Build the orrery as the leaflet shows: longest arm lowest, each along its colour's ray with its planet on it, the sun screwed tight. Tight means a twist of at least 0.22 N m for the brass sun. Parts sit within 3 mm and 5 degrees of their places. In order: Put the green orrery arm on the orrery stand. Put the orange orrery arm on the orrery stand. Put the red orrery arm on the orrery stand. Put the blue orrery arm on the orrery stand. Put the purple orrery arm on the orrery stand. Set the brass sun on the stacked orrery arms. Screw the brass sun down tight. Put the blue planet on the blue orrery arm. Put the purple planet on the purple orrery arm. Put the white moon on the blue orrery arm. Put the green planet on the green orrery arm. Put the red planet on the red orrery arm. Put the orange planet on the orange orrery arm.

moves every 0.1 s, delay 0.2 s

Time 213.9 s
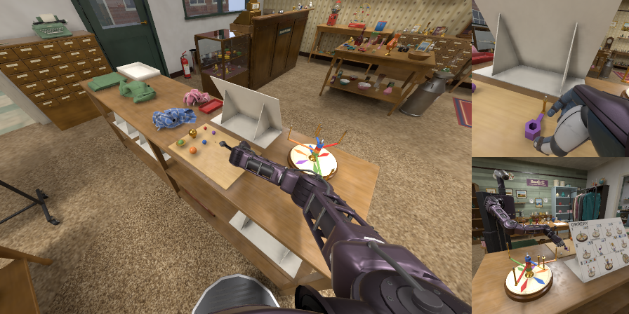C547 R500638388466582546566486574022t513515604i513563605m506537562r492534556l482533550e548596305 E490547

R494507504
R497508502
R498506500
hold
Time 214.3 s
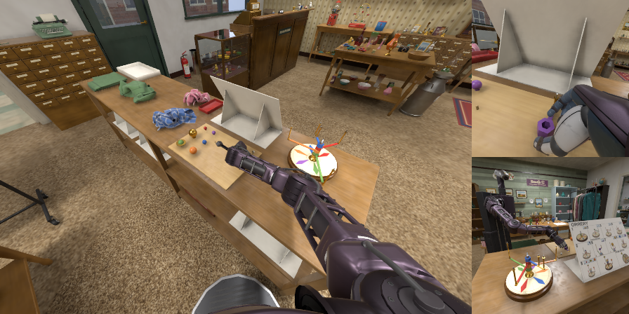C547 R497641391466582546566486574022t513515604i513563605m506537562r492534556l482533550e543597305 E490547

hold
Rt499503500i500496500
Rt499504500i500495500
Rt499504500i500495500
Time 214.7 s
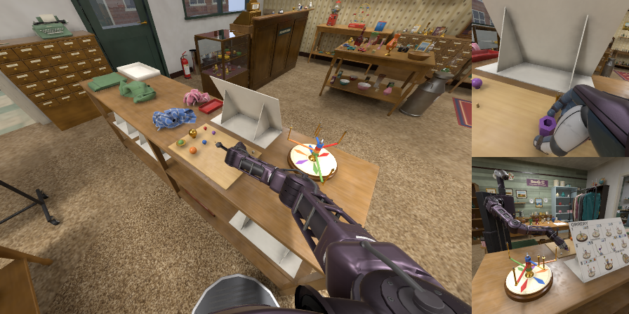C547 R497642391466582546566486574020t514517604i513561606m506537562r492534556l482533550e543597305 E490547

Rt499504500i500494500
Rt499504500i500494500
Ri500494500
Rt499504500i500499499
